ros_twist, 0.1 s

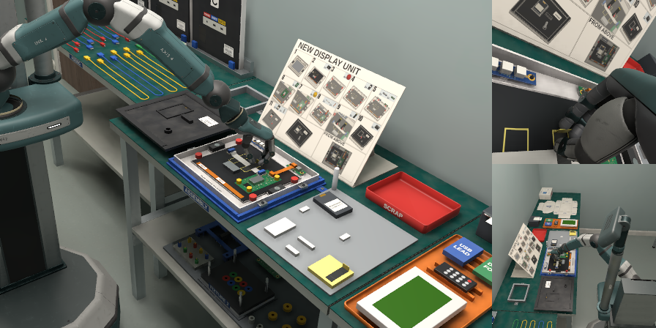R 469 557 34, 5 2 -100, 58 82 5, 8, tips 14 29 124, 21 53 125, 5 51 124. Base. Camera 1536 -362 900, -66 54 -53, 61 79 4

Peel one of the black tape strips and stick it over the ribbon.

twist: {linear: {x: 0.000, y: 0.000, z: 0.000}, angular: {x: 0.00, y: 0.00, z: 0.00}}
gripper: {position: 0.003}
thumb: {thumb_x: 0.000, thumb_y: 0.019, thumb_z: -0.002}
index: {index_x: 0.000, index_y: 0.000, index_z: 0.000}
middle: {middle_x: 0.000, middle_y: 0.000, middle_z: 0.000}
cmd_vel: {linear: {x: 0.000, y: 0.000}, angular: {z: 0.00}}
